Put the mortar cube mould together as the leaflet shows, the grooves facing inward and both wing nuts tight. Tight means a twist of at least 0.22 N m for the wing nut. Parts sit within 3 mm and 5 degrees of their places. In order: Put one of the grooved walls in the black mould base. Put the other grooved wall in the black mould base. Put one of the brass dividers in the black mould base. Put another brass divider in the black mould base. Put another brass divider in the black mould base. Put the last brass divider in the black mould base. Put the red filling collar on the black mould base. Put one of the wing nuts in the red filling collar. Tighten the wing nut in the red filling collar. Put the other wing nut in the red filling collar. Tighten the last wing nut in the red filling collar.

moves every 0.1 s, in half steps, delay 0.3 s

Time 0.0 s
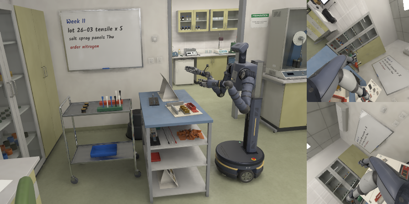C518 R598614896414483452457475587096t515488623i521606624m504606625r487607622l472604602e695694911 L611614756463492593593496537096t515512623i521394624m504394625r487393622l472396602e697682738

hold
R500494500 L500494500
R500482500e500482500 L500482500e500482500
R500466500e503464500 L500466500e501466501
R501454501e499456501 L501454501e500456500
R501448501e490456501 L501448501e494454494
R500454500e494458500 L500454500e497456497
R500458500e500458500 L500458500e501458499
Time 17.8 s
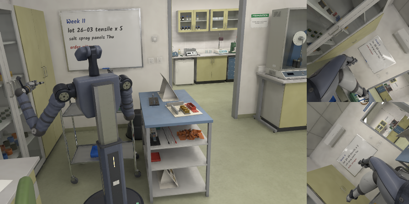C518 R385594792419483556559475577096t515488623i521606624m504606625r487607622l472604602e442675711 L265594719567492574574495433096t515512623i521394624m504394625r487393622l472396602e287662632

B544498437
B538498446
L501496493 B530499457
L500496492 B521500470
R499496493 B511500484
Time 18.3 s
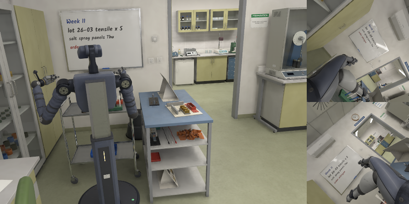C518 R414595815435483574576475560096t515488623i521606624m504606625r487607622l472604602e449675722 L280595773583492555555495417096t515512623i521394624m504394625r487393622l472396602e279662684

R494496494 L496498490 B506500494
B512500497
B524500497
B536500499
B547500500
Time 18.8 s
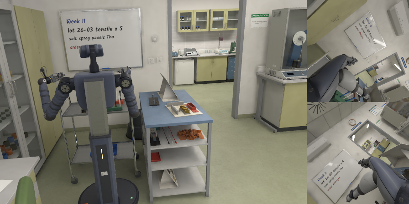C518 R421594819440482578579474556096t515488623i521606624m504606625r487607622l472604602e450675726 L284594785586492550550496414096t515512623i521394624m504394625r487393622l472396602e279662698

B555500500
R499500501 B559500499
B561500499
B561500498
B557500498
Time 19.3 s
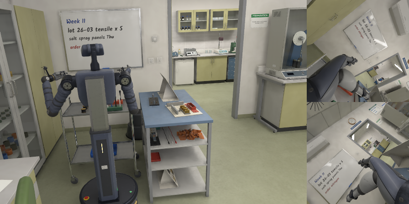C518 R418594846440483578580475555096t515488623i521606624m504606625r487607622l472604602e446675752 L281594813586492550549495413096t515512623i521394624m504394625r487393622l472396602e275662724

B550500498
B541500499
B530500499
B517500500
hold
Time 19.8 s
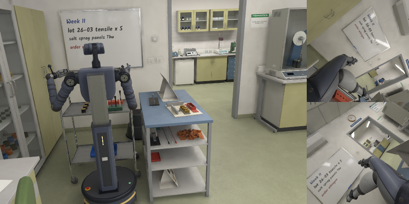C518 R414595876441483579580475554096t515488623i521606624m504606625r487607622l472604602e442675780 L277595844587492549549495413096t515512623i521394624m504394625r487393622l472396602e270662754

hold
hold
hold
hold
hold
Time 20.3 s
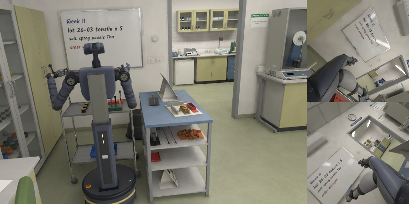C518 R413594878441482579580475555096t515488623i521606624m504606625r487607622l472604602e441675785 L276594846587492549549496413096t515512623i521394624m504394625r487393622l472396602e270662758

hold
hold
hold
Ri501500500r500495501
Rm501500500r500472499l501485506
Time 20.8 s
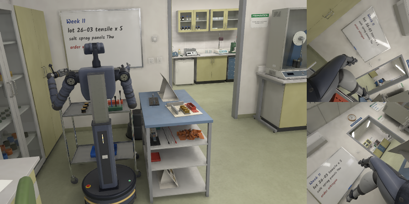C518 R414594879441483579580475554096t515488623i521606624m504606625r487607622l472604602e441675785 L277594847587492549549496413096t515512623i521394624m504394625r487393622l472396602e270662758

Ri502500500m502500500r501440477l505454502
Rr502441452l507437478
Rr504465447l506452454
Rr502491467l504480458
Rr500500488l501498479
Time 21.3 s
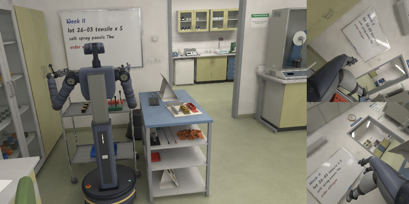C518 R414594879441483579580475554096t515488623i523605624m506606625r488549601l474559604e441675784 L277594847587492549549496413096t515512623i521394624m504394625r487393622l472396602e270662758

Rl500501493
R506504500499502499500t500506501i501490501m500493500r500500498l501501496
R521510499494510497500t500512501i501485501m500488500r500500499e520498497
R540520497489518497500t500512501i500486501m500488500e527498493
R562528495484528496500t500513500i500489500m500488500e514502486
